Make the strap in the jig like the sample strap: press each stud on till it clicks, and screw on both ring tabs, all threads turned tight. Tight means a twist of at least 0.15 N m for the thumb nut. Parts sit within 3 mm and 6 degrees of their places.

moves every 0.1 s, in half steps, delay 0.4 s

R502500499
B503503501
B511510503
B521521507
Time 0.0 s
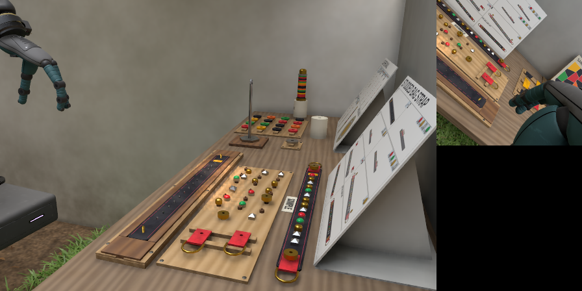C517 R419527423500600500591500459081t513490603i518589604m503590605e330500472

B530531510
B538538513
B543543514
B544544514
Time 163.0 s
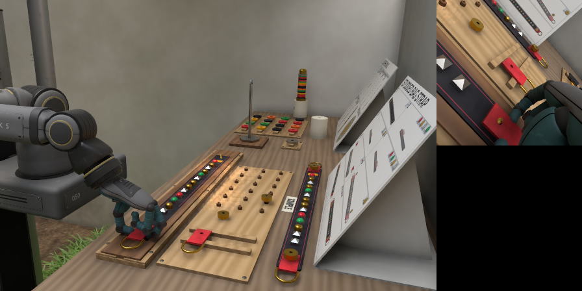C517 R463583404500600500596500471013t514521590i515556591m506538553e362533429

Rt499497500i500502500
Rt499496500i500503500
Ri500503500
Ri500503500
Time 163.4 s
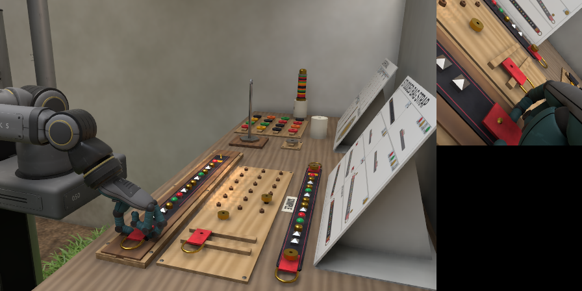C517 R463583403500600500596500471015t515520591i515558592m506538553e362533429

hold
R502498499t500501500
R502492499
R502484499e500500500
R500472500i499500500m500499504e498498501
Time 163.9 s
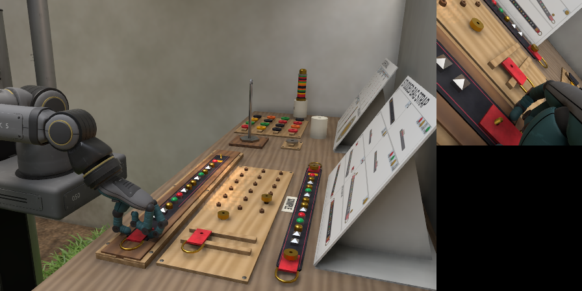C517 R463583404500600500596500471021t514516591i515561591m506538553e362533429

R500464500m500500505
R500470500m500500505
Rm500500505
Rm500500504
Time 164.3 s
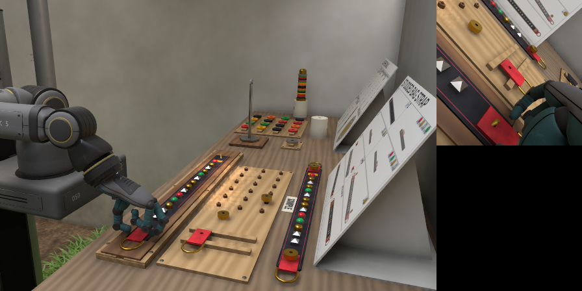C517 R463582403500600500596500471021t514516591i515562591m506538553e362533429

Rm500500503
hold
R504500501t499497500i499503500m500500501
R522502501500502500500
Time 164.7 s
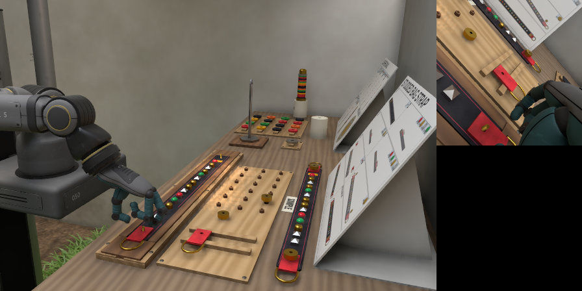C517 R463577403500600500596500471020t514517591i514562591m506537560e362532429

R544504504
R576508505500504500500i500501500
R600510507500506500500e593496475
R611510507e605498478
R602510506498506501500e596502485
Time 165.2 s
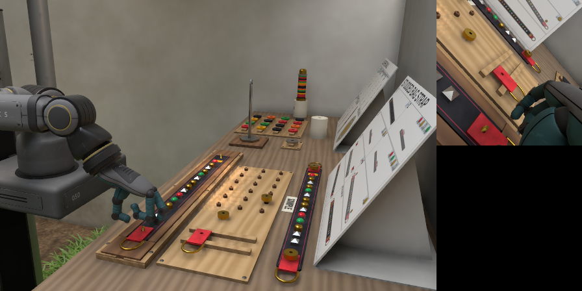C517 R464577403500600500596500471023t513515591i513564591m506537562e362531429

R579510506
R550512503
R526508501
hold
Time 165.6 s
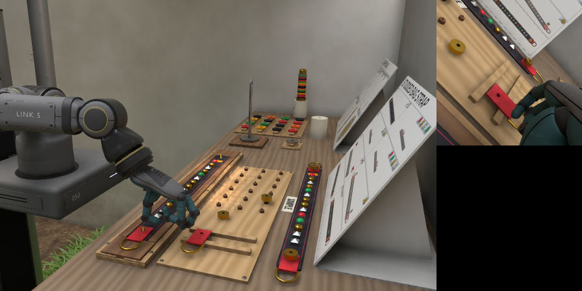C517 R478579404500600501595500469024t513514591i513565591m506537562e376530424

hold
hold
R500514500
R500526500
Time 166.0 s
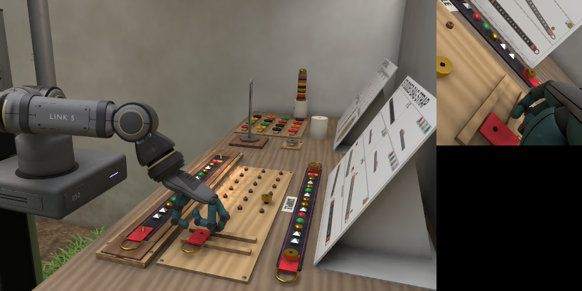C517 R489581404500600500594500467024t513514591i513565591m506537562e386531423

R501528502
R503518501
hold
hold
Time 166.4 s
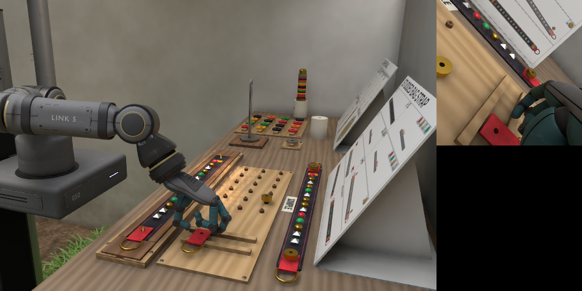C517 R489582404500600500594500467024t513514591i513565591m506537562e387531423

R500500500
hold
hold
Rt501505500i501495500
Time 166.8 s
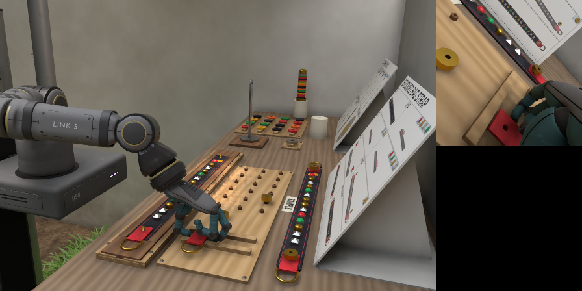C517 R490585404500600500594500467024t513514591i513565591m506537562e387532423

hold
Ri501495500
Ri500495500
Ri500495500
Rt500502499i500495500
Rt500500499i500499499
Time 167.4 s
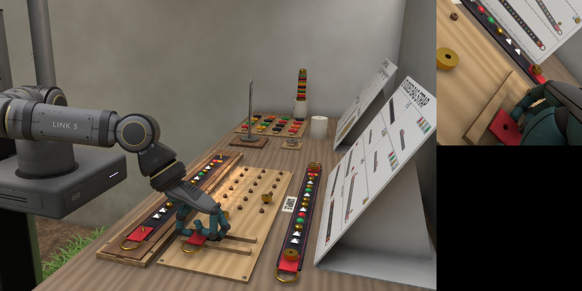C517 R490585404500600500594500467019t514518591i514561591m506537562e387532423

Rt500504498i501497498m500500499
Rt500508498i501493497m500500497
Ri501492497
Rt501509498i502490497m500500497
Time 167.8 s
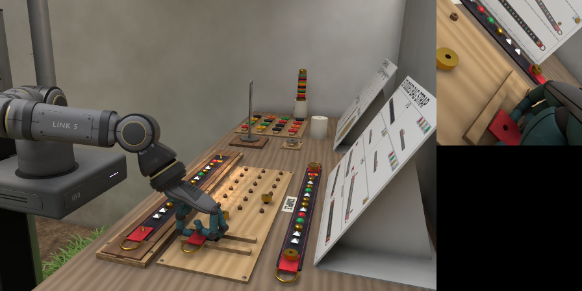C517 R490585404500600500594500467015t514519591i514556592m506537562e387532423

Rm500500497
hold
Rt501509497m500500497
hold
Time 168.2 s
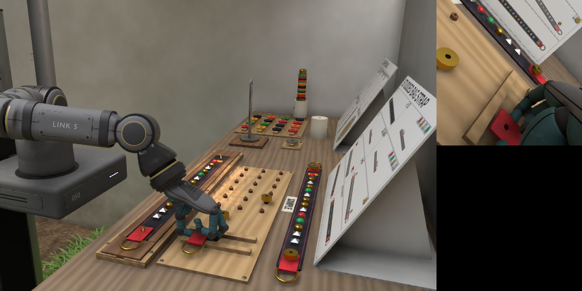C517 R490585404500600500594500467013t514520590i514556591m506537559e387532423

hold
R500494500m500500498
R500484500
R501474515500490500500
R503470537500472500500e496506499
